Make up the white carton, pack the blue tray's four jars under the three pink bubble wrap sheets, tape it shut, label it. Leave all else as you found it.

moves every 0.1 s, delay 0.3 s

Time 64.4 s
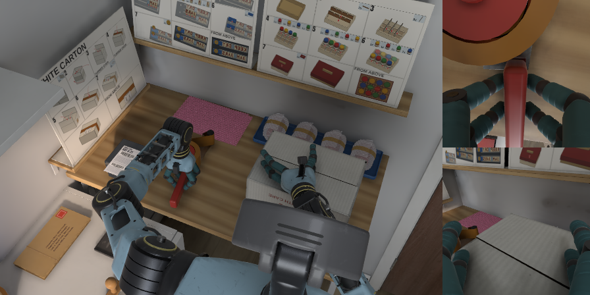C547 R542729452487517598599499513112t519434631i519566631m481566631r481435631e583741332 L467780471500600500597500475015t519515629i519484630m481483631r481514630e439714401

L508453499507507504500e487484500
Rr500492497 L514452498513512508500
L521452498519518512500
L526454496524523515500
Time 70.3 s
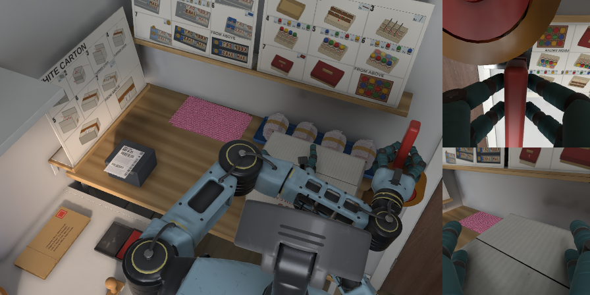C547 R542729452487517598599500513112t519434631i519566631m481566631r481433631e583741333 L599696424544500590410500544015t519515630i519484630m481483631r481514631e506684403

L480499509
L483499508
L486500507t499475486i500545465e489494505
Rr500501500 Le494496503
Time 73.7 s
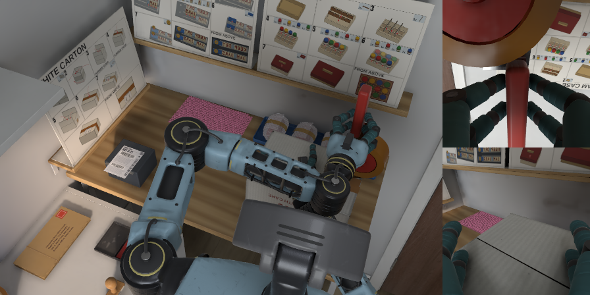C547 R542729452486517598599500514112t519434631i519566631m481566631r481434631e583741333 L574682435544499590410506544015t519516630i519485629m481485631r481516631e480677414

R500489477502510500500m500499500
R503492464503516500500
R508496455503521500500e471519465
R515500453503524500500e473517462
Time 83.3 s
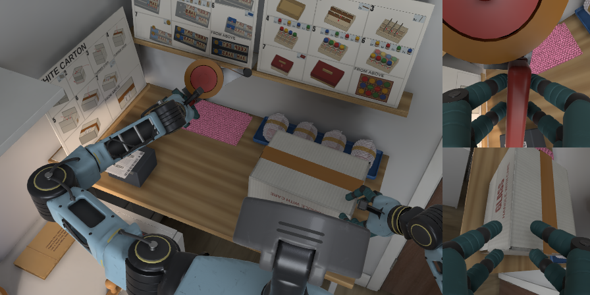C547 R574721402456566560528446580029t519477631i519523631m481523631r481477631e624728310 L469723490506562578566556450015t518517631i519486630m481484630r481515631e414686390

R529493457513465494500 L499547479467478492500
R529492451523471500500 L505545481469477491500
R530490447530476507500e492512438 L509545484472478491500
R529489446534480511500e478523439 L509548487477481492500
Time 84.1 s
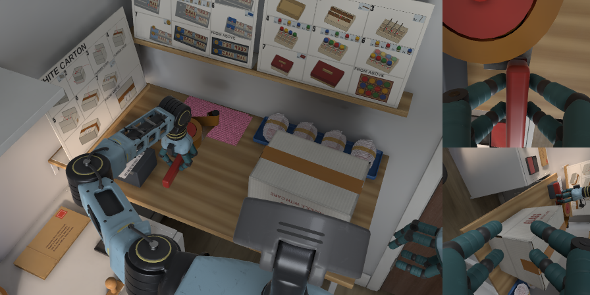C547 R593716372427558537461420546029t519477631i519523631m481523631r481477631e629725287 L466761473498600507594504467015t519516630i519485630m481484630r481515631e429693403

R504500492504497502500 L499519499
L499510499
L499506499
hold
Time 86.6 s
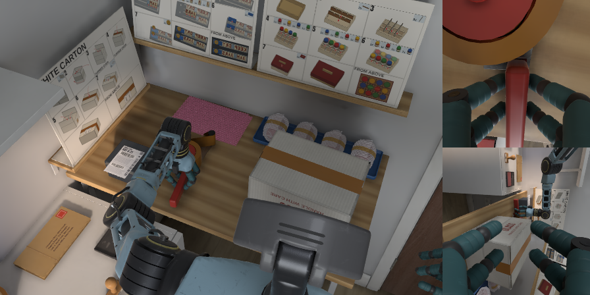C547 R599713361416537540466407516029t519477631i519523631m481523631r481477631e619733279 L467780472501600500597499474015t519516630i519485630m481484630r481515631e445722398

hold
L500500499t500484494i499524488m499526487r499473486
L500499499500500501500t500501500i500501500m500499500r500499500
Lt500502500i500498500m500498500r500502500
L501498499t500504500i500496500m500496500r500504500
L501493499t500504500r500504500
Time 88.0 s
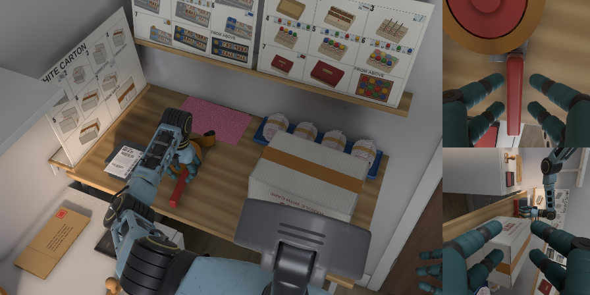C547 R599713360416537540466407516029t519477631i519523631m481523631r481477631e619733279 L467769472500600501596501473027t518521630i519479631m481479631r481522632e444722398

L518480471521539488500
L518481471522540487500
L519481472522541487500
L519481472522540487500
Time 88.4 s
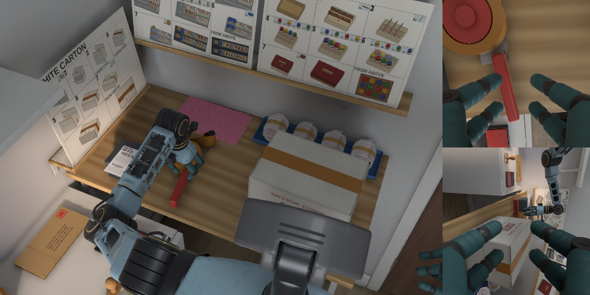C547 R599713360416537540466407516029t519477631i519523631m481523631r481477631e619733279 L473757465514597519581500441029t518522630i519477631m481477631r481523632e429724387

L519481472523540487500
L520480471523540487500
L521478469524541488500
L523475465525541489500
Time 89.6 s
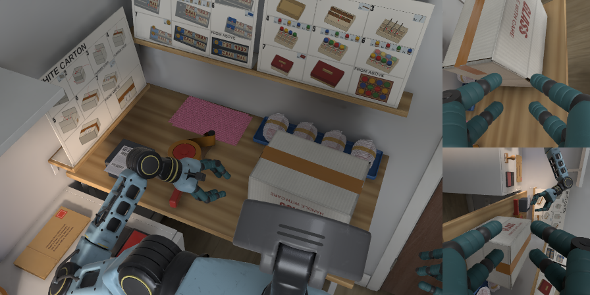C547 R599713360416537540466407516029t519477631i519523631m481523631r481477631e619733279 L497733431579559516471560425029t518522630i519477631m481477631r481523632e420732360

L519475465524540486500
L518477466523538486500
L516478469521536487500
L513482475517529489500
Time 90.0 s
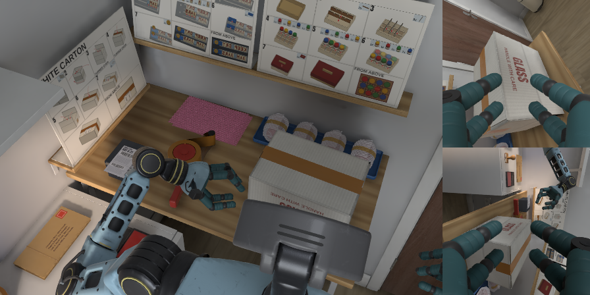C547 R599713360416537540466407516029t519477631i519523631m481523631r481477631e619733279 L506722415589545490454584471029t518522630i519477631m481477631r481523632e424734364

L509486482512521492500
L505492489507512495500
L501497494503505497500
hold
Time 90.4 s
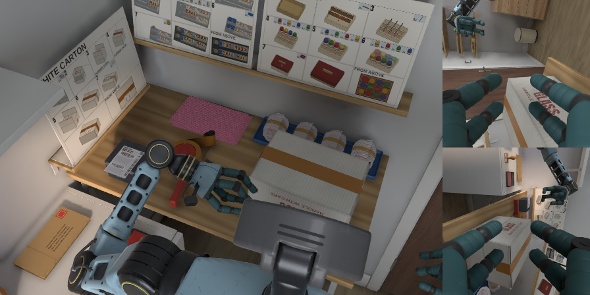C547 R599713360416537540466407516029t519477631i519523631m481523631r481477631e619733279 L512714405585538464463592510029t518522630i519477631m481477631r481523632e429734372

L499500499
hold
hold
B506502500
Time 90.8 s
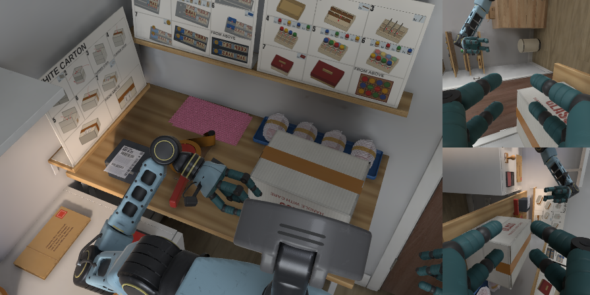C547 R599713360416537540466407516029t519477631i519523631m481523631r481477631e619733279 L512713403584537460467593516029t518522630i519477631m481477631r481523632e429735372

B515507501
B527512501
B537516501
B546520501
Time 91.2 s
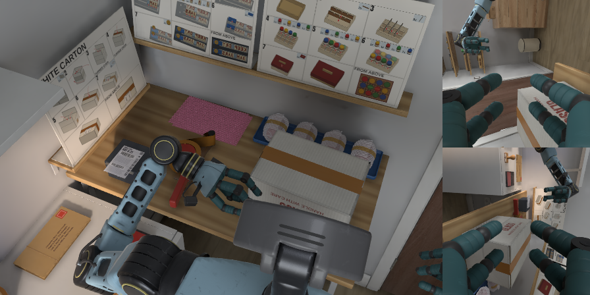C547 R599713361416537540466407516029t519477631i519523631m481523631r481477631e619733279 L513713403584537460467593516029t518522630i519477631m481477631r481523632e429735373

B552523501
B557525502
B559525502
B558525502
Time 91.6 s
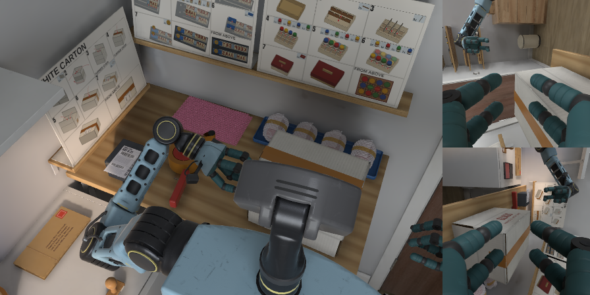C547 R600713380416537540466407516029t519477631i519523631m481523631r481477631e620733295 L513713422584537461467593516029t518522630i519477631m481477631r481523632e430735388

B555524501
B550522501
B542518501
B533514501
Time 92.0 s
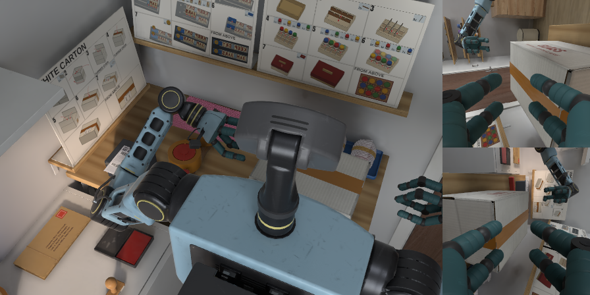C547 R600713407416537539466407516029t519477631i519523631m481523631r481477631e621733322 L513713449584537461467593515029t518522630i519477631m481477631r481523632e430735414

B523510501
B512506501
hold
hold
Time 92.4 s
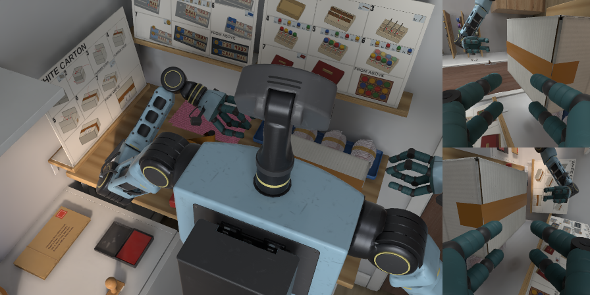C547 R600713426416538539466407516029t519477631i519523631m481523631r481477631e621733344 L513713468585536461467593515029t518522630i519477631m481477631r481523632e430735435

hold
hold
hold
hold
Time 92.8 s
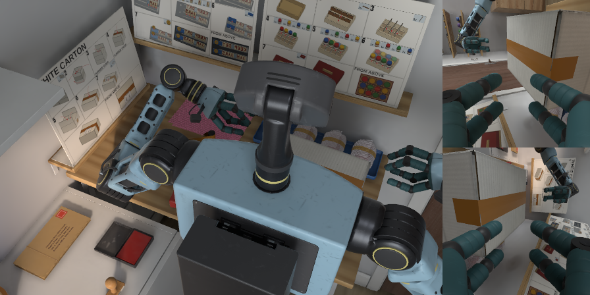C547 R600713426416537539466407515029t519477631i519523631m481523631r481477631e621733345 L513713467585537461467593516029t518522630i519477631m481477631r481523632e430735436

hold
hold
hold
hold
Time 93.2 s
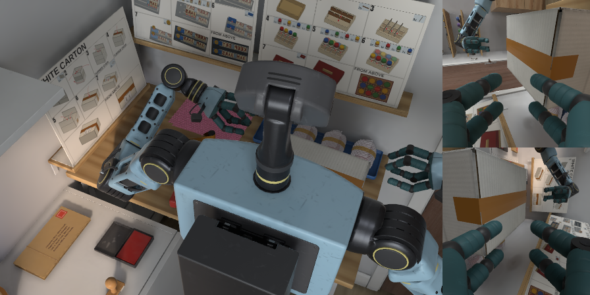C547 R600713427416537539466407516029t519477631i519523631m481523631r481477631e621733345 L513713468585537461467593515029t518522630i519477631m481477631r481523632e430735436

hold
R498509499501501502500 L500509499499501498500
R497521497502501504500 L502521499498501496500
R495540495504502508500 L504540498496502492500
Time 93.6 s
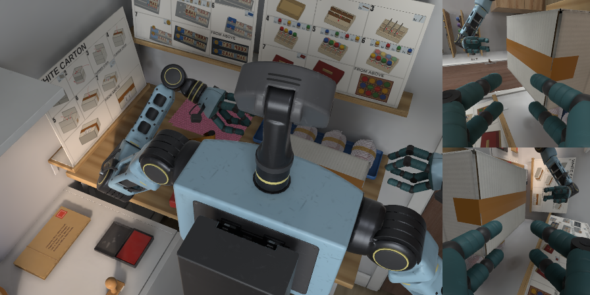C547 R600713427416537539466407516029t519477631i519523631m481523631r481477631e621733345 L513713468585537461467593516029t518522630i519477631m481477631r481523632e430735436

R494555495506503511500 L506555498495503489500
R492567496507503514500 L507567498493503486500
R490572499507502515500 L509572496492502485500
R486565502507501515500 L512566494492501485500
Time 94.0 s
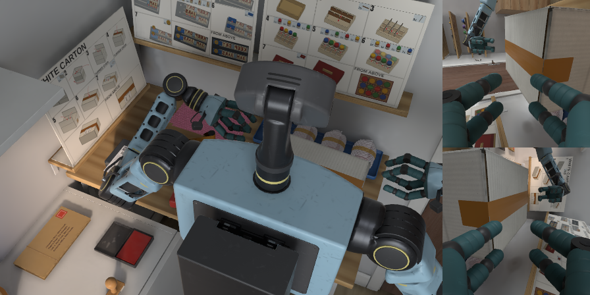C547 R600722426414531541472405513029t519477631i519523631m481523631r481477631e616736343 L514722468586530459473595513029t518522630i519477631m481477631r481523632e432737432

R484554505507501514500 L515554491493501487500
R483535507506501511500 L516535490495500490500
R484520507504500507500 L515519490497500494500
R487506506 L512506492499499497500
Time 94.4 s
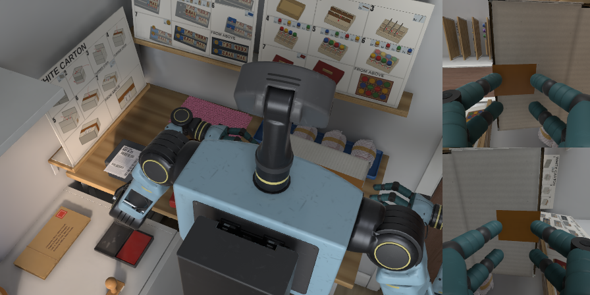C547 R596745426411510545491400504029t519477631i519523631m481523631r481477631e601744340 L518745467588509454492600504029t518522630i519477631m481477631r481523632e439745422

R490499504500500501500 L508499494499500499500
R494491503496500502500 L504492497496500502500
R495485503491500504500t500499500 L503485498492500504500t500501501r500501500
R496479504484500508500 L503479499484500508500
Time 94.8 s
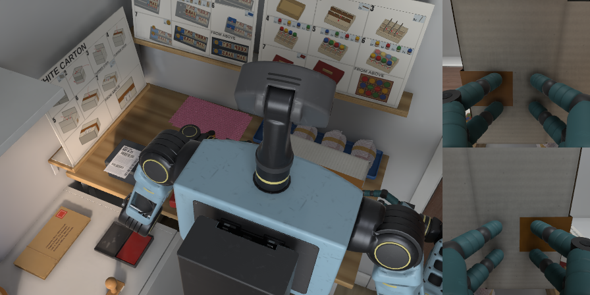C547 R591752429411500546500400500029t519478631i519523631m481523631r481477631e595747342 L523752464589500454500600500029t518522630i519477631m481477631r481522631e445748419

R495476504478500513500 L502476499477500511500
R495479504472500517500 L501478499470499513500i500499501m500499501
R494484505470501520500 L499483499466498513500
R494490504469502521500 L499490499464497512500r500501501
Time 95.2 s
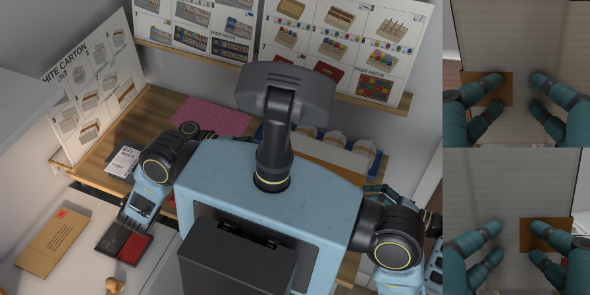C547 R591746430411500546508402516029t519477631i519523631m481523631r481477631e597746341 L523746465589500455492598484029t518523631i519477630m481477631r481523631e443747420

R494496504469503522500 L498496499463496512500
R493501503468504522500t499498501 L497501498463494512500
R493505502468504522500r500499500 L497505497463493512500r500502501
R493507501468505522500e498495485 L496507496464493512500
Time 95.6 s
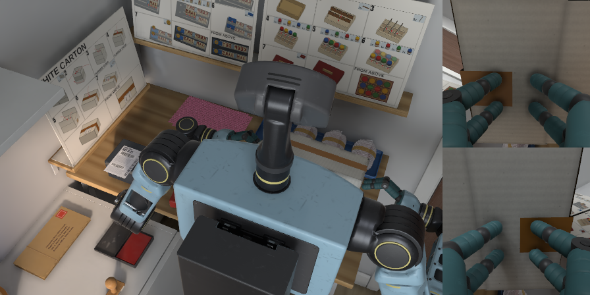C547 R590742431412498547527415546029t519478630i519523631m481523631r481478631e598745340 L522742465590497457479585451030t518522631i519476631m481476631r481522631e440746420

R493509501468506521500r500498501e498494484 L496509496464493512500r500503501
R492510500467507520500t500497502e498492482 L496509496464492513500t500503501
R492510499467507519500t500496502 L496509495464492514500
R491510498466507518500r500497501 L495509494465492515500t500504501r500504501
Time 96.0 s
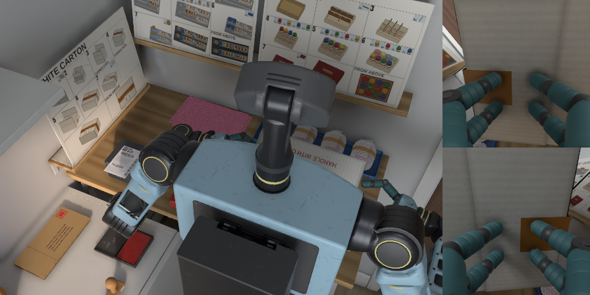C547 R589744432415494552547448571028t518479630i519523631m481523631r481478631e599744337 L520744466594495466473552419029t518521631i519476631m481476631r481522631e436744416

R491510498466507517500t500495502 L495510493465491515500e478485487
R491510498465507516500 L495509493466491516500
R492509498465507516500t500494502 L496509493466491517500t500505502
R492509497464507515500r500496501 L497508493466492518500r500505502
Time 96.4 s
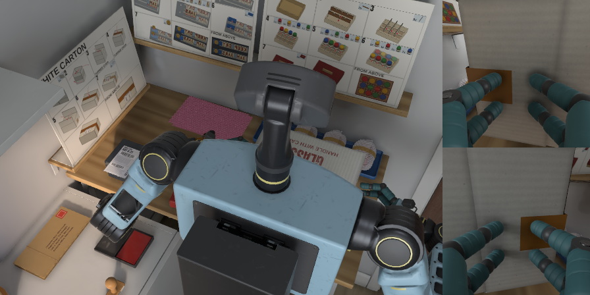C547 R588748431420499560560491580028t518479631i519523631m481523631r481478631e599741331 L517748465597499476476509403029t518521631i519476631m481476631r481522631e430741411

R493509496464507514500t500493502 L498508493466492518500
R493508496464506513500 L499508493467493519500t501506502
R494508497464506512500t500492501r500496501 L500508493467494519500
R494509497463504512500 L500509494467495519500t501507502r500506502
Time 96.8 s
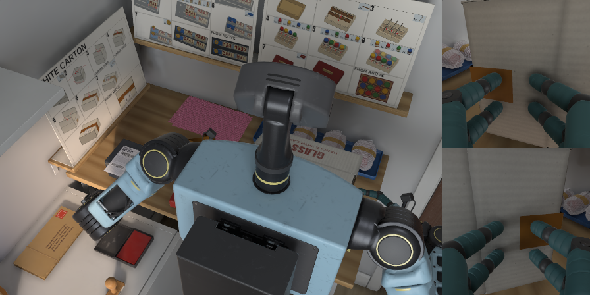C547 R587751430424510564563534569028t518479631i519523631m481523631r481478631e601736325 L515752464598511484488466407029t518521631i519476631m481476631r481522631e422734408

R495511497463503513500e532478503 L501511494466496519500t500507502
R494514497464502514500t500492502r500495501e532481509 L501513494466498519500t500508501
R494517496464501515500 L502516494465499518500
R494520496465501515500t500492502 L501520493466500517500r500507502
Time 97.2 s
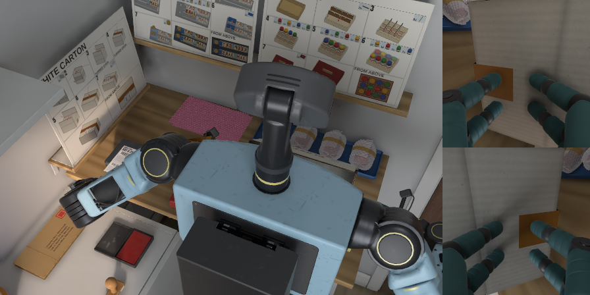C547 R586755429425526561559569543029t518478631i519523631m481523631r481478631e609729322 L513755462595526483505432427029t519522631i519476631m481476631r481522631e415727412

R494522496466500514500t500491502 L501522493467500517500r500508501
R494523497471500512500r500494501 L501522494472500514500t500508501
R495522497477499509500 L502521495478499512500
R495518498485499505500r500494502 L502518495487500507500r500508501
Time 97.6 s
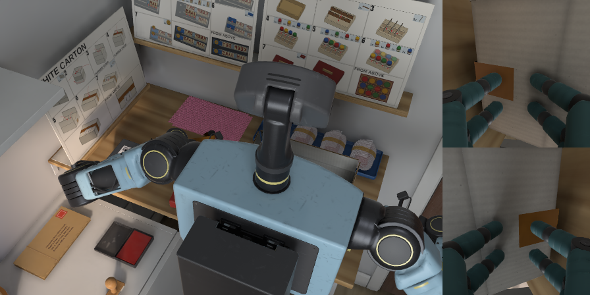C547 R585761427420535549544589509029t518478631i519523631m481523631r481478631e618724326 L512762460589535470522411461030t519522631i519476631m481476631r481521631e412721422

R495514499t500491502 L502514496493500504500
R497509498 L501509497498500502500
R500506497499500500500 L498505499r500507502
R505502496 L494502501t500504501i500502499m500502499r500503501
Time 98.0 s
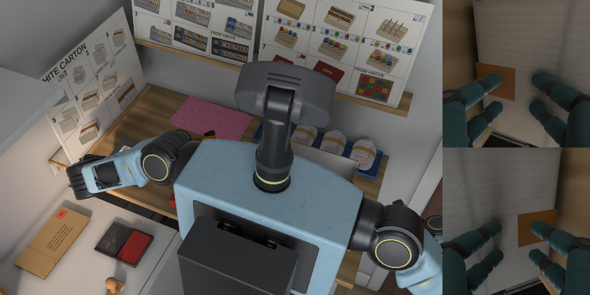C547 R585769426416537540534593486030t519477631i519523631m481523631r481477631e622725332 L512769460585537461533407483031t519524631i519476631m481476631r481523631e415723429

R509500495t500494501r500498500 L491500504t500495499i500508498m500508498r500492499
R511499494t500499500r500502499 L489499505t500487497i500515495m500515495r500482495
R509500495t500506499r500504499 L490499504t500482495i500522492m500522492r500475491
R505500497t500507498r500504499 Lt500501501i500494502m500494502r500503501
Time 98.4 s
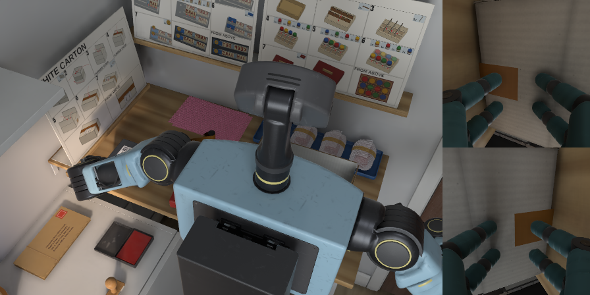C547 R586771425416537539533593485037t519470633i519523631m481523631r481472632e622726332 L510771460584537461534407484035t519528632i519477631m481477631r481527632e416724429

Lr500511503
Rt500503499 Lm500485504
R500499499 Li500493501
Li500497500m500497500
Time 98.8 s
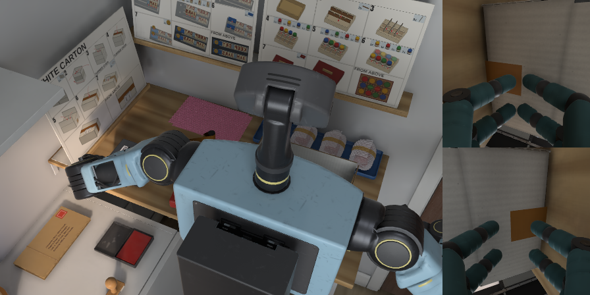C547 R589771424416537539534593484032t519475631i519523631m481523631r481476631e622725332 L508771461584537461534407484013t519517630i519488628m481488628r481513628e415722429

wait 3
L500500499
hold
hold
R502491498t500488500i500512500m500513500r500488500 L497491500t500512500i500488500m500488500r500512500
R505481496t500476500i500524500m500525500r500476500 L494481502t500524500i500477500m500476500r500524500
R509465493499499501500t500474500i500526500m500526500r500474500 L488466507500500501500t500526500i500474500m500474500r500526500
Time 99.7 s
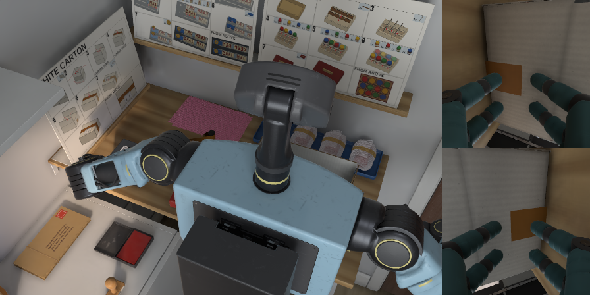C547 R589771424416537539534593484030t519477631i519523631m481523631r481476631e622725332 L508771461584538461534407484030t519523631i519477631m481477631r481523631e415722429

R511454491496498504500t500483500 L483457514501500502500m500481500
R507449490491496510500 L478455527502500504500t500508499e487466514
R501450490485494516500 L476461541503499507500e493469521
R494454493480492521500 L475471555504499510500e501474530
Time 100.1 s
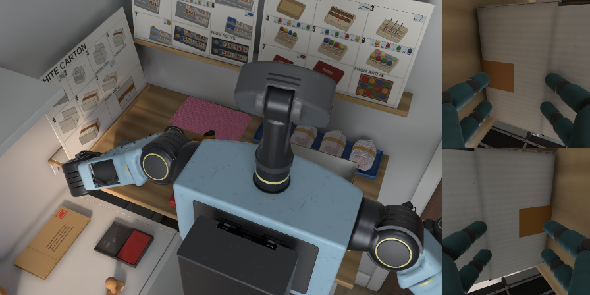C547 R591765423416537539534593484069t519456631i519541632m481542631r481458632e624721330 L506766462584538462535408484068t519543632i519459632m481459631r481541632e412719429

R490458498478492522500 L475479564505498512500e508483533
R492458510484494514500 L475483566505498513500
R497457522493498502500 L478483561504497513500
R503454537504502488500 L489480542497496512500
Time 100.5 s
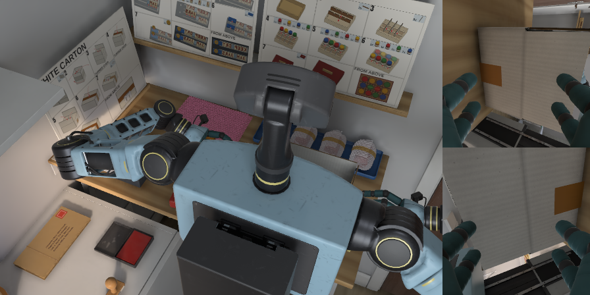C547 R591746420408527527518593468085t519449631i519551631m481550631r481449631e630714332 L497751478580547464543412481085t519551631i519450631m481449631r481550631e410706439

R508452547511506478500 L502476519490494510500
R511450554516508472500 L518471490480492508500
R513450556518509470500 L530467469474490506500
R513450557518509470500 L536467460477491506500
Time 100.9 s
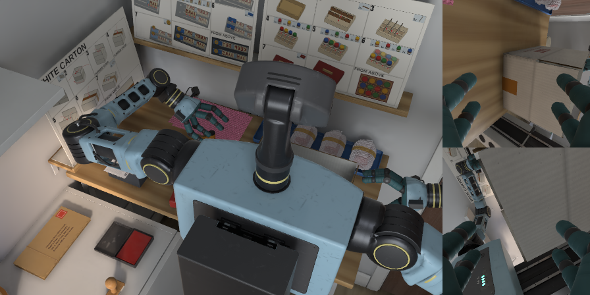C547 R590734426406527522516590460085t519449631i519551631m481550631r481449631e634712338 L490746496574558467555419480086t519551631i519449631m481449631r481550631e414707446

R511451557518509469500 L536470464486494507500
R505458553516507468500 L533475476502501510500
R496469547512505466500 L530480488516507513500
R481489536506502464500 L527484497528511516500
